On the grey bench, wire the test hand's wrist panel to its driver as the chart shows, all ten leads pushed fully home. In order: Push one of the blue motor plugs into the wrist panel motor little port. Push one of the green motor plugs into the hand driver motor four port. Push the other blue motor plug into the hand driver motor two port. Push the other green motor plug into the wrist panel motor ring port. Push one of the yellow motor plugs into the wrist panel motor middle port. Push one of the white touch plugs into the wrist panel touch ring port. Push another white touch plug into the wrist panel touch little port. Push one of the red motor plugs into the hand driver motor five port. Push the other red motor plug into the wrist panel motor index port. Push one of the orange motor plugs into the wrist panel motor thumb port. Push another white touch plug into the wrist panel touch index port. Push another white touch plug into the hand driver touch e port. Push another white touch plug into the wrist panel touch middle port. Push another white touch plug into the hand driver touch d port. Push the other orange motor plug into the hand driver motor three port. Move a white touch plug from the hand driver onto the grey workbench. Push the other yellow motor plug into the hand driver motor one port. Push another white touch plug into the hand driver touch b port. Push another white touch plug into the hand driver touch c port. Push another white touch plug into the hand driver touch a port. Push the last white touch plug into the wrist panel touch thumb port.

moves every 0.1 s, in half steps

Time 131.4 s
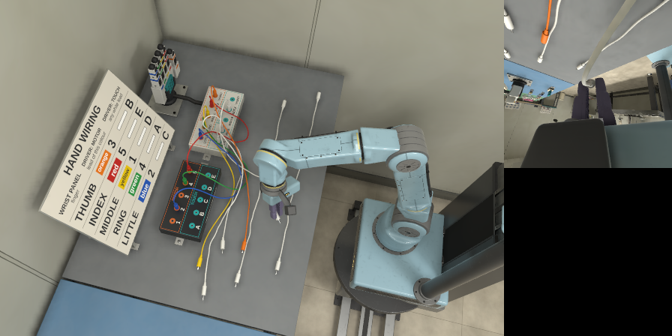C565 R516799356506590456578524558010e595744378

R424448556529474536500
R425458555529474536500
R425468558530474538500
R424482556528474537500
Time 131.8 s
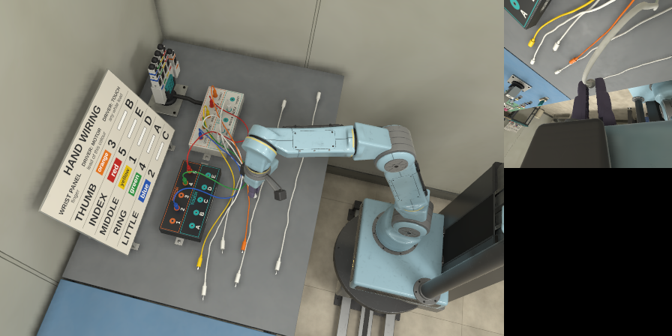C565 R500790368487596477557526578010e589747379

R425492558528472537500
R421500560529472536500
R423500559529474536500
R423502559530474538500
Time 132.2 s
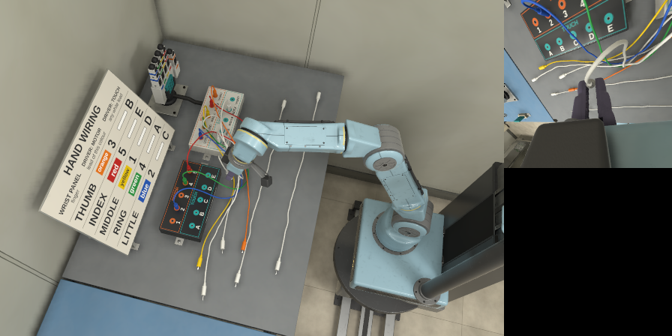C565 R484789381465593492533520592010e583750382

R425506558528472539500
R434526550528474537500
R449550540525478532500
R474566519518482524500
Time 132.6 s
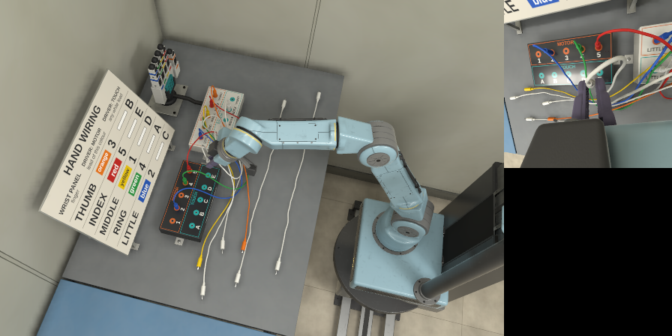C565 R470794391443582501510506599010e581751386

R490578508514488517500
R500564500509494511500
R500546500
R501526502
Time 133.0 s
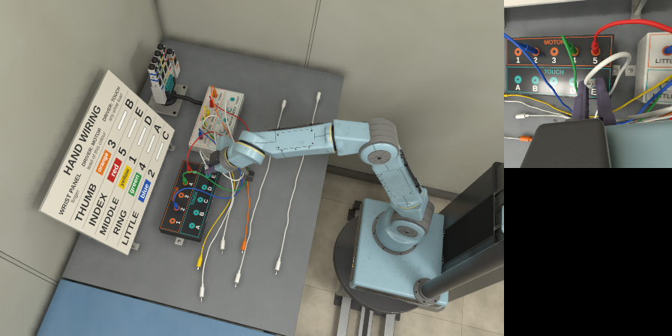C565 R469807393436576503504500600010e582751387

hold
R502502499
hold
hold
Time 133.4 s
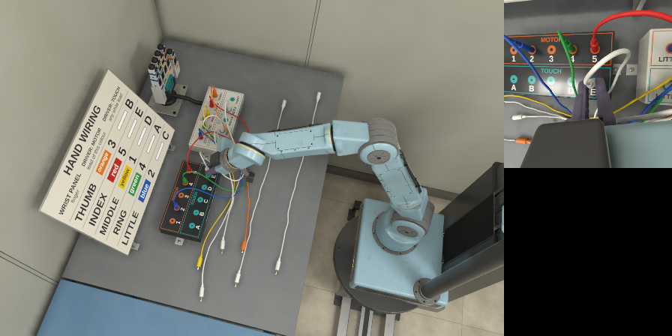C565 R469808393436577503504500600010e582751387

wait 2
R500504500
R500508500
R500510500
R500510500
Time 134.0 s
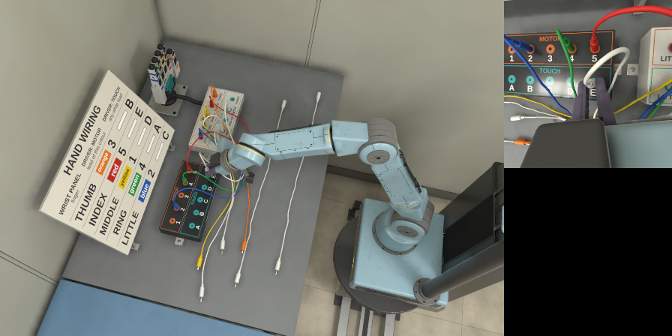C565 R469809393436577503504500600010e582751387

R500508500
R500508500
R500508500
R500508500
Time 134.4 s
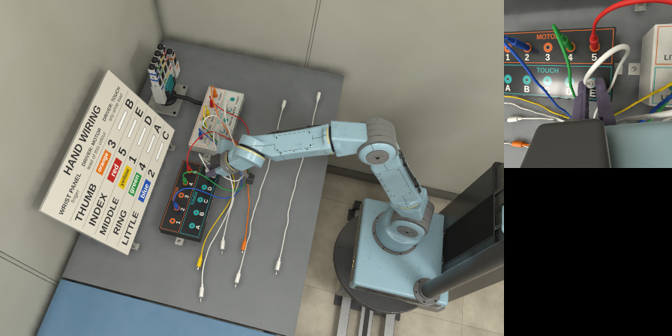C565 R469811393436577503504500600010e581752387

hold
hold
R498512501
R498520501
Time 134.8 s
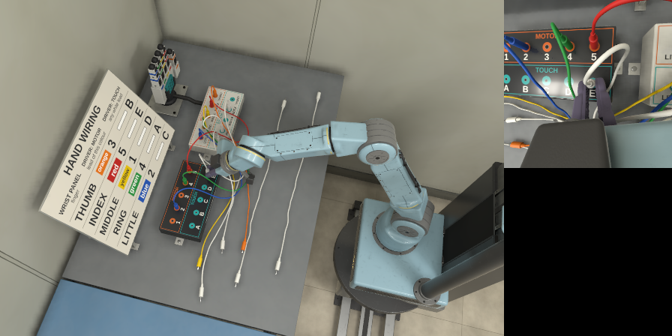C565 R469812393435576503504500600010e581752387

R498528501
R496528500499500498500
R496526500
hold
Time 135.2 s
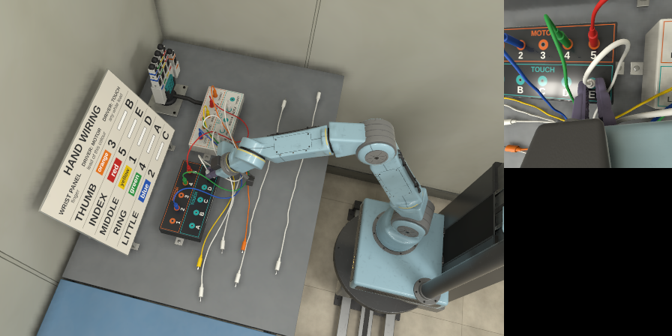C565 R469814393435576503504499600010e581752387

hold
R498508501
R500500500
R500498500
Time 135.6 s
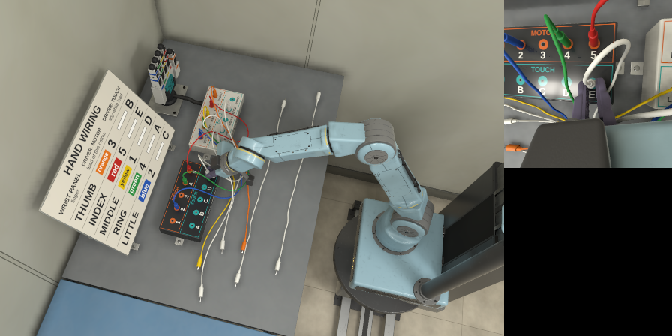C565 R469814393436577503504500600010e581752387

hold
hold
hold
R500496500500500500510
R500496500500500500509
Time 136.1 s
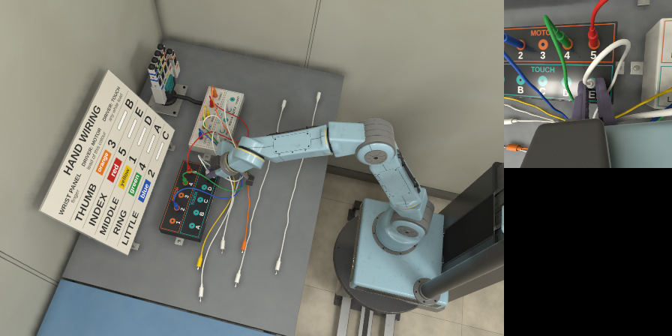C565 R469814393436577503504500600013e580752388

hold
hold
hold
R502500499
R504496495
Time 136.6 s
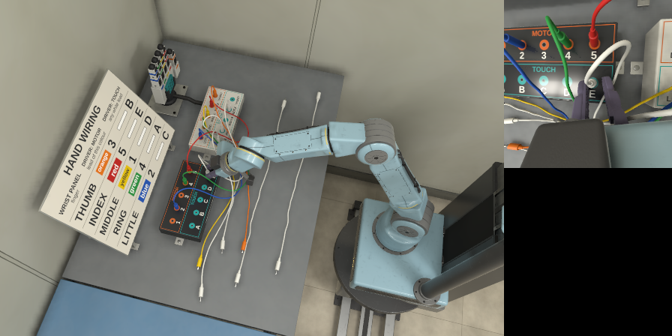C565 R469814392436577503504500600019e581752387

R515478494
R526458497502498499500
R538440499505494493500
R546432500510488485500
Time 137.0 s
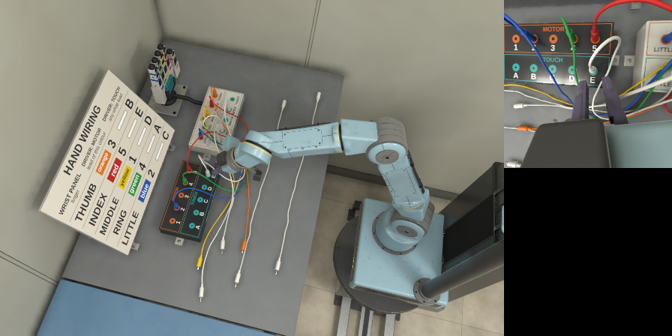C565 R475804392439579503501497600019e586749386

R558432514517482477500
R573440533525476470500
R579466552526474468500e531488510
R582488569525474466500
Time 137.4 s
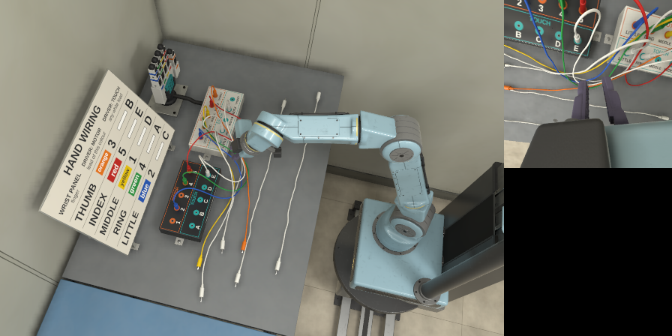C565 R491793400456589508481482597019e594745386

R582502578525474466500
R582502574526474468500
R585502579526474468500
R582504578526476468500
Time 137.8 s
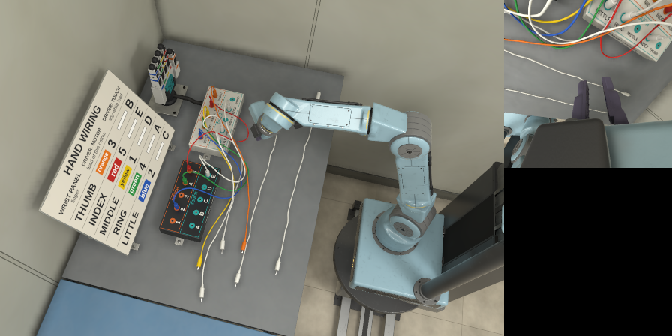C565 R507793414473595516461474588019e600743387

R581504576526476468500
R582508578525474466500
R582514578525474466500
R582518578527474467500
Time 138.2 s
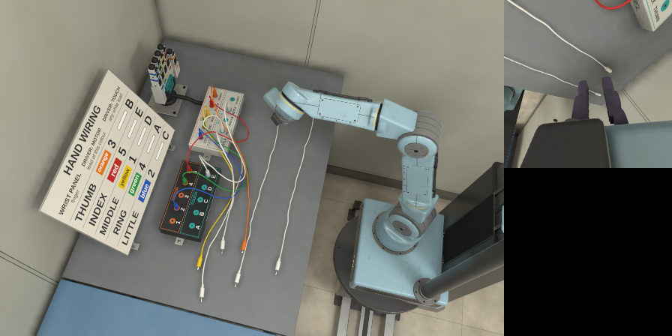C565 R527795433494594533436472571019e606741387

R581520576527474467500
R580524575527474467500
R579526577527474467500
R578524576526474468500
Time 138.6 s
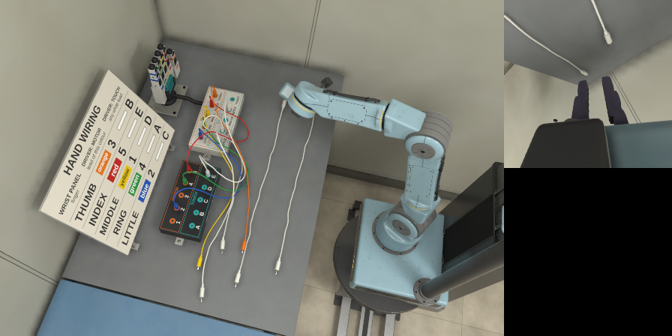C565 R545800449508586551417478551019e611740385

R581524576526474468500
R576526572527476467500
R563532561526476468500
R549542548523476471500
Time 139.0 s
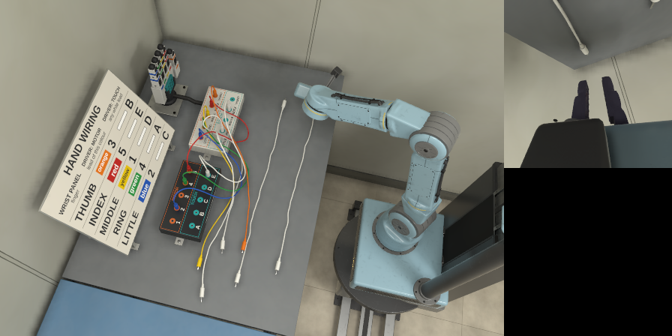C565 R560807463516572567405492531019e614739385

R529546527520482478500
R508544510514486483500
R498528501509492491500
R499510498
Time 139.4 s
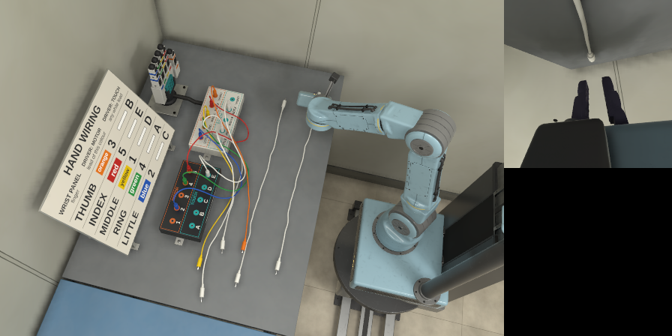C565 R562814466517564575403500522019e612740387

R499502498500500500500
R500500500
hold
hold
R502512512
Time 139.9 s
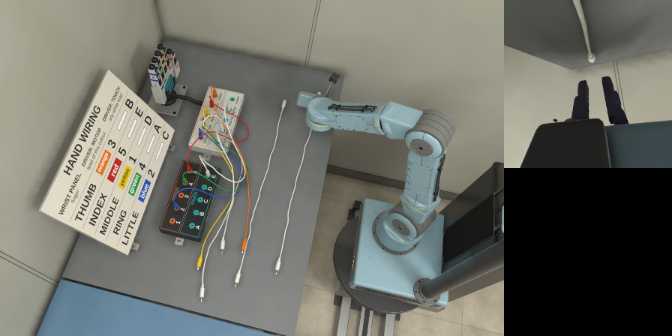C565 R562814465517564575403500522019e612740387

R505524525500502500500
R506532531
R505530529500502500500
R504526523e490508528
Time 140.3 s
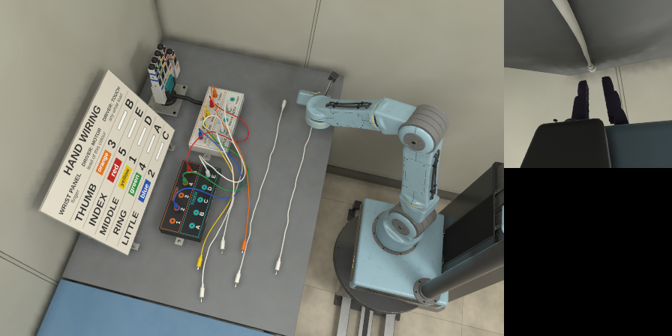C565 R564820471518564574403500524019e608742392

R502522515
R501520506
R500520500
R500512500
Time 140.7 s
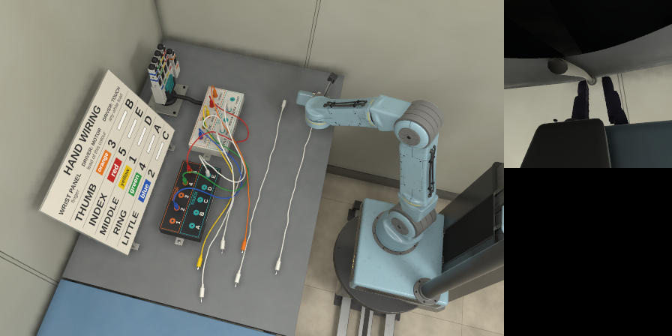C565 R564824473518564574403500524019e607743395

hold
hold
R500502500500500500481
hold
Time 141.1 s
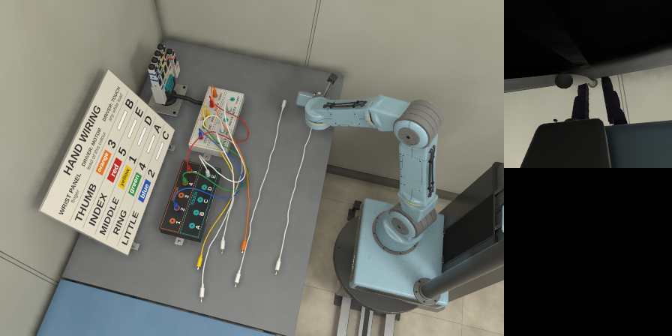C565 R564825473518564575403500524015e607743395

hold
hold
hold
hold
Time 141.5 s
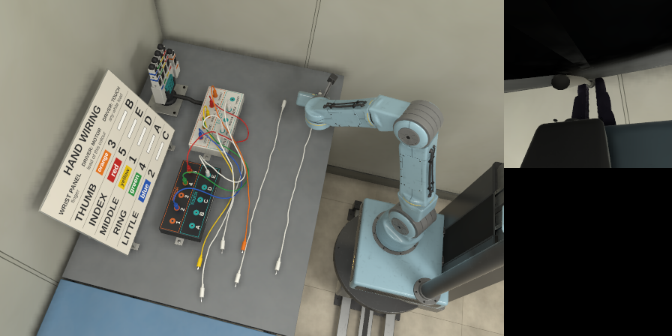C565 R564825473518564575403500524010e607743395

hold
hold
R500476500495506507500
R495450498491514516500
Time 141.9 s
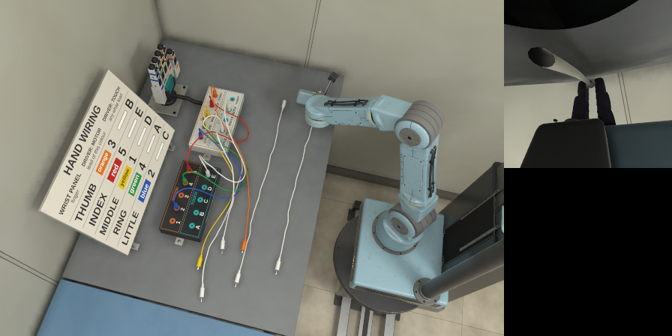C565 R564822473518566573404497527010e608743395

R475434488488522527500
R450434480484528534500
R434440472482532537500
R424446469480534538500
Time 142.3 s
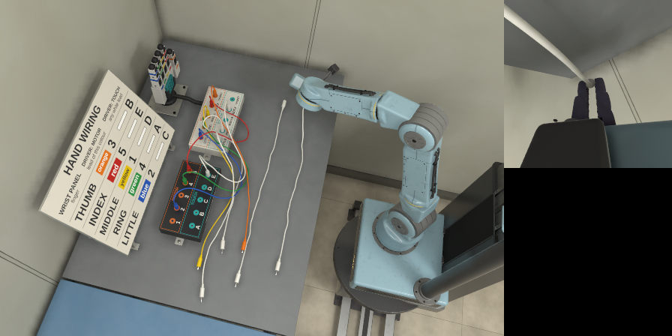C565 R552808469514578561416477549010e609742392

R421452468480532538500
R424454471480532538500
R424450469481532540500
R422452470482532537500
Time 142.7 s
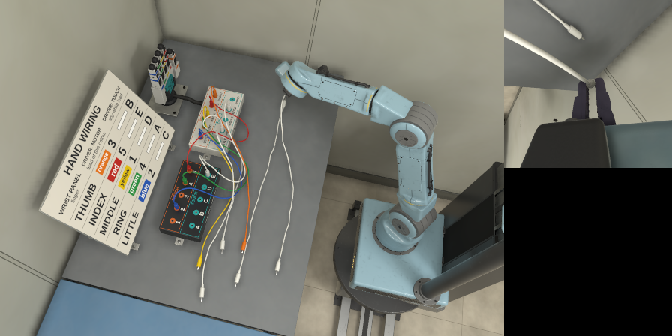C565 R535798462503588547439465571010e604744395

R420456471482534537500
R419464469481534540500
R421474468481532540500
R422482470482532537500
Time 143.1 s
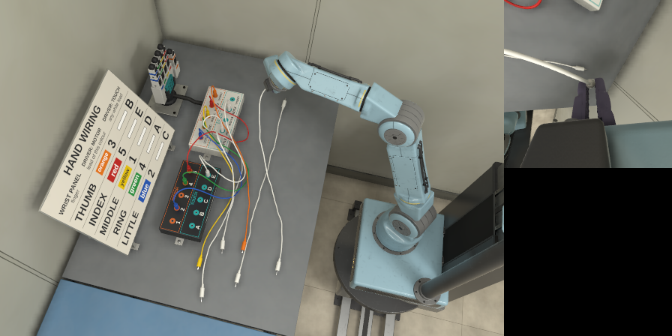C565 R518790456487593535470462588010e597747398

R418492472480532538500
R420496471481532540500
R420498471483532539500
R417500470483532539500e477514508
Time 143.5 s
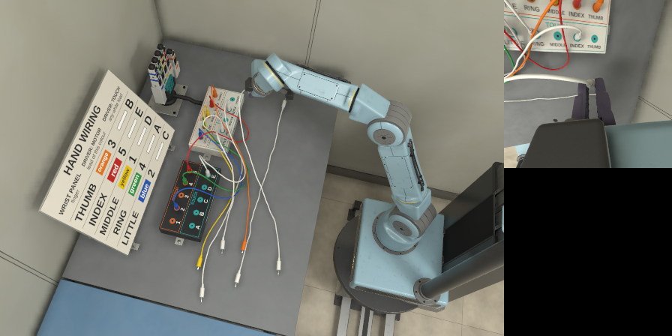C565 R500790449468590529503471596010e591750400

R420500471483532539500e477514508
R423502472481534540500
R429520475482532537500
R444540481484530536500
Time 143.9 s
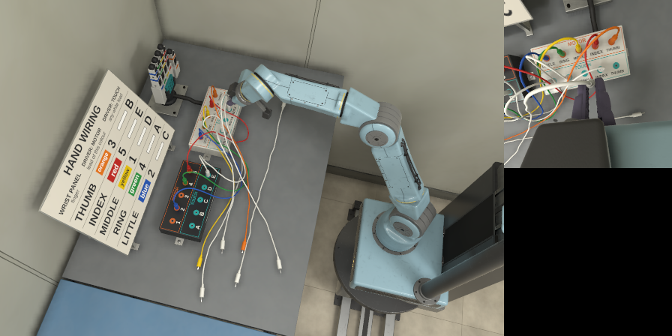C565 R484793444450582527533489594010e586753401

R467562491487524530500
R490572499491516521500
R501564502494510510500
R503546501497504504500
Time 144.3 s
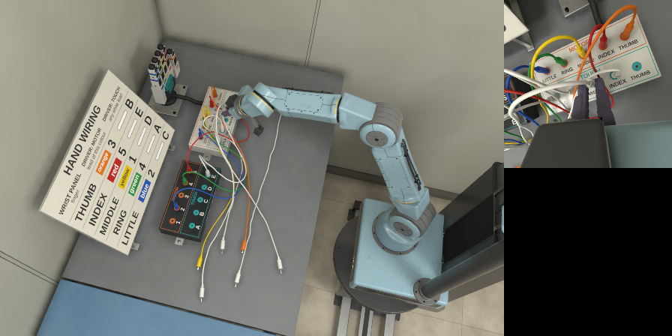C565 R481806443443577528544500590010e586753400

R500522500
R501510502
R502502499500500500500
hold
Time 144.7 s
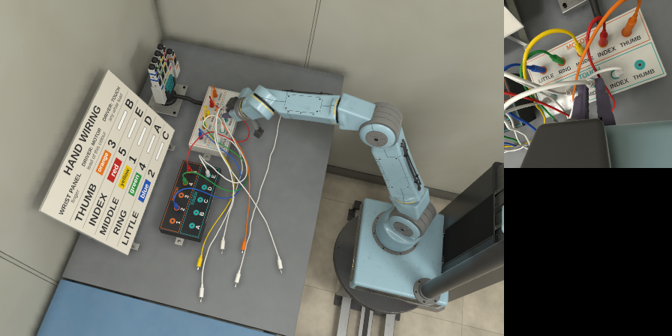C565 R481808443442577528544500590010e586753400

R500500500
hold
hold
R500504500
R500508500502500499500
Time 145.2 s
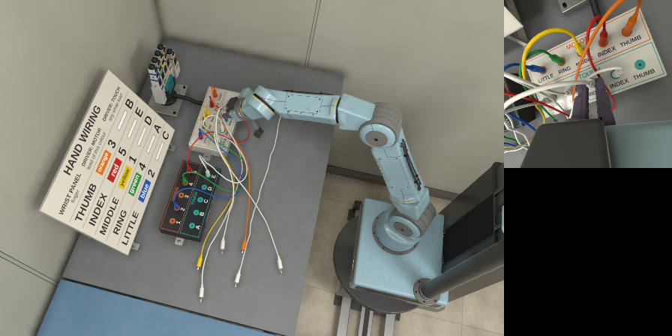C565 R481808443442577528544500590010e586753400

R500510500
R500510500
R500508500
R500508500
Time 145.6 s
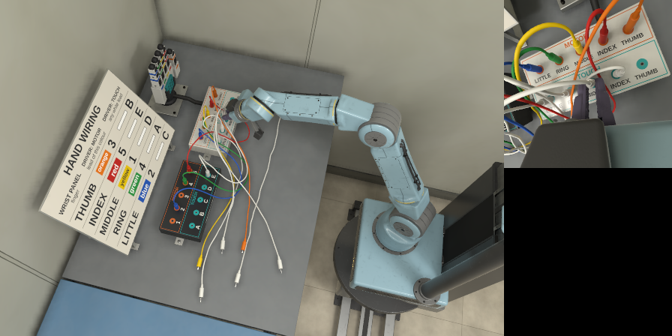C565 R481810443443577529544499590010e586753400

R500508500
R500508500
hold
hold
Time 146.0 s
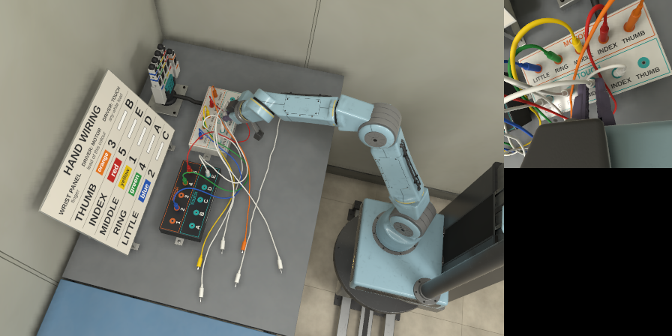C565 R481811443443577529544499590010e586753400

hold
R498512501
R498522501
R498528501
R496528502
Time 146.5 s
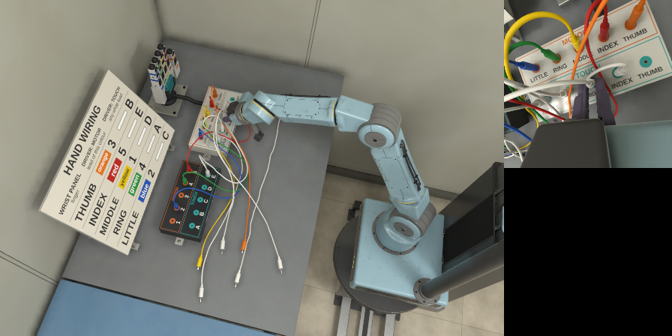C565 R481813443442576529544499590010e585753400

R496526502
R496520502
hold
hold
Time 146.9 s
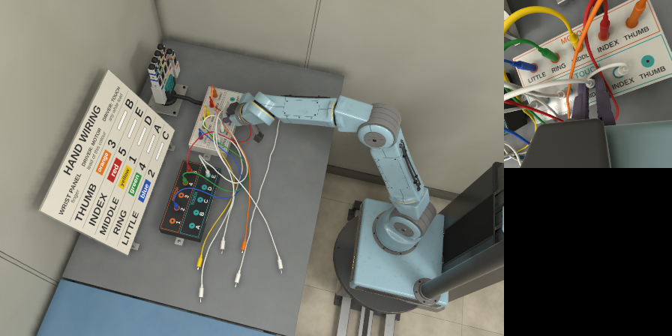C565 R481814443442576529544499590010e585753400

R498508501
R500500500
R500498500
hold
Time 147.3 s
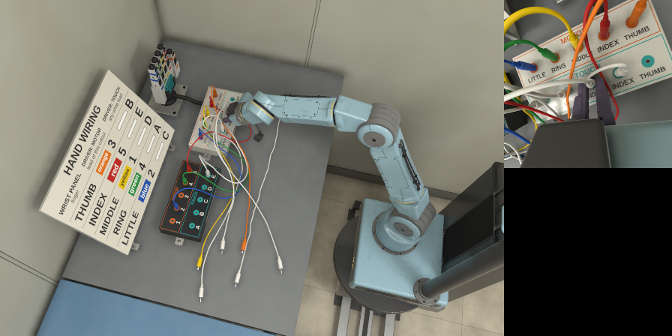C565 R481814443443577529544499590010e585753400

hold
hold
R500496500500500500510
R500496500500500500509
hold
